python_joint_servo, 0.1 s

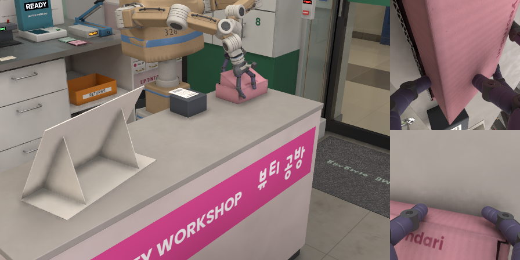R joints 102 -8 -128 45 -44 28 -113, 573 -33 52, 25 26 -93, 7 -96 -26, 65, tips 0 -42 146, 0 40 146. L joints 103 9 -102 96 -52 -10 -8, 460 -18 97, 36 -41 -84, 92 0 40, 48, tips 0 29 145, 0 -36 147. Torso joints 484. Base. Camera 1779 -1664 775, -62 66 -41, 73 69 0
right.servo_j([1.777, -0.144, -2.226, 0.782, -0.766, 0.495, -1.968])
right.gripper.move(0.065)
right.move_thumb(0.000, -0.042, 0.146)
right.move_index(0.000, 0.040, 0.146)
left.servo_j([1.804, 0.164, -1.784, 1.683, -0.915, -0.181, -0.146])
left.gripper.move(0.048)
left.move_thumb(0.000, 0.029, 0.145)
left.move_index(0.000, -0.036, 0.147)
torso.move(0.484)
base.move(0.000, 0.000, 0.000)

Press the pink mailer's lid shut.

right.servo_j([1.778, -0.142, -2.224, 0.787, -0.765, 0.492, -1.969])
right.gripper.move(0.066)
right.move_index(0.000, 0.041, 0.147)
left.servo_j([1.798, 0.165, -1.790, 1.679, -0.909, -0.189, -0.158])
left.gripper.move(0.036)
left.move_thumb(0.000, 0.031, 0.146)
left.move_index(0.000, -0.032, 0.146)
